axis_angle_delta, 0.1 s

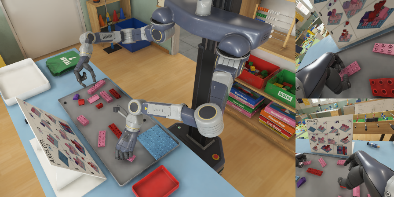R 512 -300 949, -4 68 -73, 99 -5 -10, 26, tips 15 19 124, 15 75 125, 6 44 74, -10 40 66, -21 39 60. L 568 84 792, -1 0 -100, -94 -35 1, 11, tips 17 -28 106, 18 -66 108, 6 -44 74, -10 -40 66, -21 -39 60. Base. Camera 831 625 1649, -45 -60 -67, -78 63 -4

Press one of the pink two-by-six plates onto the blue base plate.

right position: 0.0 0.0 0.0; gripper: 2.6; thumb: 0.0 0.0 0.0; index: 0.0 0.0 0.0; middle: 0.0 0.0 0.0; ring: 0.0 0.0 0.0; little: 0.0 0.0 0.0
left position: 0.0 0.0 -0.6; rotation: 0.28 -0.92 -0.28 0.1; gripper: 1.2; thumb: 0.0 0.1 0.0; index: -0.1 0.0 0.0; middle: 0.0 0.0 0.0; ring: 0.0 0.0 0.0; little: 0.1 0.0 0.0
base: 0.0 0.0 0.0
